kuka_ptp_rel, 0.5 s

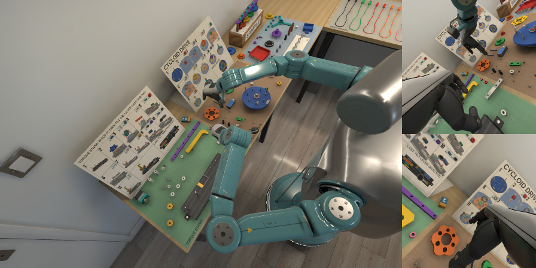R joints 95 9 -76 68 48 -79 58, 674 -28 97, -1 0 -100, 100 0 -1, 63, tips 15 -8 124, 15 97 126, 6 43 74. L joints 99 48 -79 123 61 -78 58, 516 143 125, 0 0 -100, -95 30 0, 22, tips 17 -21 107, 17 -72 108, 6 -43 75. Torso joints 209. Base. Camera 286 461 916, 36 -33 -87, -82 -55 -13

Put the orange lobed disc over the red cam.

R: PTP_REL {A1 -2.20, A2 -0.49, A3 -0.73, A4 -0.89, A5 -1.82, A6 1.93, A7 0.63}
R: GRIP(62.6)
L: PTP_REL {A1 -0.04, A2 0.12, A3 0.02, A4 0.04, A5 0.01, A6 0.07, A7 -0.05}
L: GRIP(21.8)
